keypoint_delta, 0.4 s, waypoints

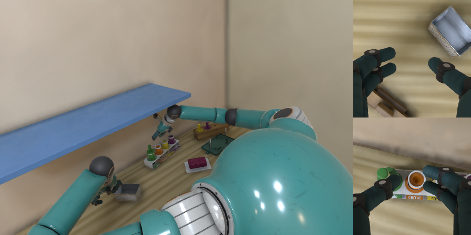R -182 571 918, -52 77 36, 54 -3 84, 29, tips 0 -24 145, 12 22 146, -12 22 146. L -352 582 535, -32 88 35, 78 3 63, 43, tips 0 30 145, 12 -30 147, -12 -29 147. Base. Camera 745, -5 45 89, 99 12 0

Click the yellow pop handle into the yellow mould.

R615496571519509522543509515t500500500i500500500m500500500 L500501500504500503497499497t500500500i500500500m500500500 B500500500
